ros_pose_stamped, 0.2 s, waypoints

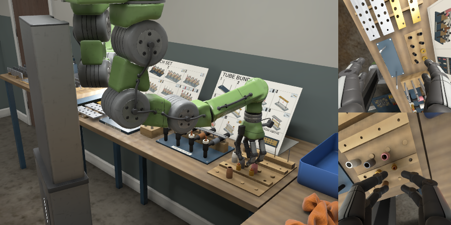R 503 -173 939, -1 0 -100, -6 -100 0, 28, tips 19 -22 147, 18 22 147, -18 22 147, -18 -22 147. L 302 588 1069, 0 0 -100, 100 -9 0, 126, tips 18 74 147, 18 -74 147, -18 -74 147, -18 74 147. Base. Camera -263 -995 1529, 44 82 -35, 88 -48 0
right_pose: {position: {x: 0.5026, y: -0.1731, z: 0.9387}, orientation: {x: -1.000, y: 0.028, z: 0.004, w: 0.001}}
right_gripper: {position: 0.0281}
right_thumb: {thumb_x: 0.0186, thumb_y: -0.0218, thumb_z: 0.1466}
right_index: {index_x: 0.0184, index_y: 0.0222, index_z: 0.1465}
right_middle: {middle_x: -0.0184, middle_y: 0.0219, middle_z: 0.1466}
right_ring: {ring_x: -0.0184, ring_y: -0.0219, ring_z: 0.1469}
left_pose: {position: {x: 0.3018, y: 0.5877, z: 1.0688}, orientation: {x: -0.738, y: -0.675, z: 0.000, w: 0.001}}
left_gripper: {position: 0.1261}
left_thumb: {thumb_x: 0.0184, thumb_y: 0.0740, thumb_z: 0.1466}
left_index: {index_x: 0.0184, index_y: -0.0741, index_z: 0.1465}
left_middle: {middle_x: -0.0184, middle_y: -0.0741, middle_z: 0.1465}
left_ring: {ring_x: -0.0184, ring_y: 0.0741, ring_z: 0.1465}
base: {forward: 0.0000, left: 0.0000, turn_left: 0.000}

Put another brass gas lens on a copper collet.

right_pose: {position: {x: 0.5028, y: -0.1733, z: 0.9221}, orientation: {x: -1.000, y: 0.029, z: 0.001, w: -0.001}}
right_gripper: {position: 0.0278}
right_thumb: {thumb_x: 0.0185, thumb_y: -0.0222, thumb_z: 0.1468}
right_index: {index_x: 0.0184, index_y: 0.0226, index_z: 0.1469}
right_middle: {middle_x: -0.0184, middle_y: 0.0220, middle_z: 0.1465}
right_ring: {ring_x: -0.0184, ring_y: -0.0223, ring_z: 0.1470}
left_pose: {position: {x: 0.3013, y: 0.5883, z: 1.0686}, orientation: {x: -0.738, y: -0.675, z: 0.000, w: 0.001}}
base: {forward: 0.0001, left: 0.0000, turn_left: 0.000}
